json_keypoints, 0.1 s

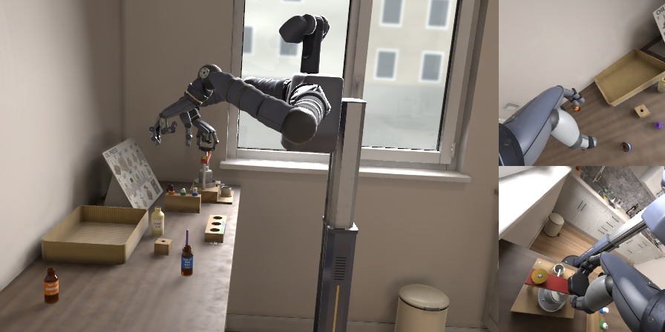R 440 -459 241, 0 1 -100, -96 27 0, 46, tips 15 16 124, 24 77 125, 6 77 125, -10 40 66, -21 39 59. L 489 371 414, 0 0 -100, -100 0 0, 73, tips 15 -3 125, 24 -91 126, 7 -91 125, -10 -40 66, -22 -39 59. Base. Camera 298 1838 682, -3 -98 -22, -100 1 6
{"right": {"points": [440.1, -459.7, 360.8, 471.8, -467.9, 240.7, 408.0, -449.9, 240.9], "thumb": [15.4, 15.6, 124.3], "index": [23.6, 77.2, 125.3], "middle": [6.0, 76.6, 125.3], "ring": [-9.6, 40.2, 65.5], "little": [-21.4, 39.1, 59.0]}, "left": {"points": [489.0, 371.1, 533.5, 442.6, 371.2, 413.5, 535.5, 371.3, 413.5], "thumb": [15.0, -2.8, 124.7], "index": [24.0, -90.6, 125.6], "middle": [6.6, -90.7, 125.3], "ring": [-9.8, -40.1, 66.0], "little": [-21.5, -38.8, 59.5]}, "base": [0.0, 0.0, 0.000]}

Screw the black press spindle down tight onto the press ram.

{"right": {"points": [440.9, -460.4, 359.7, 463.7, -468.5, 239.6, 417.9, -450.7, 239.8], "thumb": [16.4, 37.6, 120.3], "index": [22.6, 67.2, 124.3], "middle": [6.0, 67.6, 123.3], "ring": [-9.6, 40.2, 62.7], "little": [-20.6, 39.1, 56.2]}, "left": {"points": [489.6, 370.9, 533.2, 442.8, 371.1, 413.3, 536.2, 371.2, 413.2], "thumb": [15.1, -2.2, 124.7], "index": [24.0, -90.8, 125.6], "middle": [6.6, -90.8, 125.3], "ring": [-9.9, -40.1, 65.7], "little": [-21.3, -38.7, 59.5]}, "base": [-0.1, 0.0, 0.000]}
